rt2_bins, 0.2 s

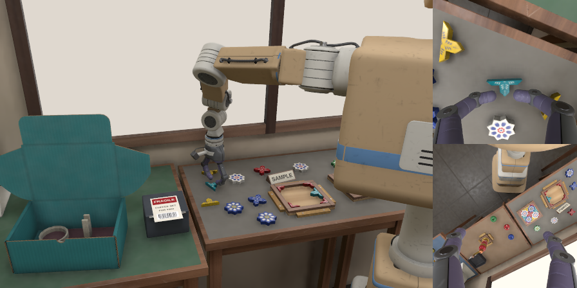R 343 -53 512, 0 0 -100, 0 100 0, 126, tips 0 -74 146, 0 74 147. L 233 618 18, 0 0 -100, 54 84 0, 24, tips 0 21 130, 0 -20 131. Base. Camera -889 173 732, 84 33 -43, 37 -93 1

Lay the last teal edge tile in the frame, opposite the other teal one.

0 128 128 128 128 128 128 0 128 128 128 128 128 128 128 128 120 128 128 127 205 128 128 128 128 128 128 128 128 128
